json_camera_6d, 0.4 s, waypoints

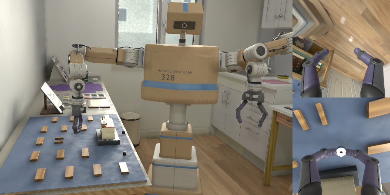R -336 172 1373, -3 97 22, 3 -22 97, 19, tips 0 -18 129, 0 17 130. L 462 109 1237, -3 97 22, 80 16 -58, 68, tips 0 43 146, 0 -42 147. Base. Camera 518, 3 -97 -22
{"right": {"position": [-0.336, 0.172, 1.373], "rotation": [-0.999, -0.041, 0.022, 0.031, -0.220, 0.975], "gripper": 0.019, "thumb": [0.000, -0.018, 0.129], "index": [0.000, 0.017, 0.130]}, "left": {"position": [0.462, 0.109, 1.237], "rotation": [0.600, -0.157, 0.785, 0.800, 0.159, -0.579], "gripper": 0.068, "thumb": [0.000, 0.043, 0.146], "index": [0.000, -0.042, 0.147]}, "base": [0.000, 0.000, 0.000]}

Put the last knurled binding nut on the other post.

{"right": {"position": [-0.263, 0.102, 1.361], "rotation": [-0.927, 0.050, -0.371, -0.373, -0.222, 0.901], "gripper": 0.004, "thumb": [0.000, -0.014, 0.128], "index": [0.000, 0.009, 0.126]}, "left": {"position": [0.462, 0.109, 1.237], "rotation": [0.600, -0.156, 0.785, 0.800, 0.160, -0.579], "gripper": 0.068, "thumb": [0.000, 0.042, 0.146], "index": [0.000, -0.043, 0.147]}, "base": [0.000, 0.000, 0.000]}
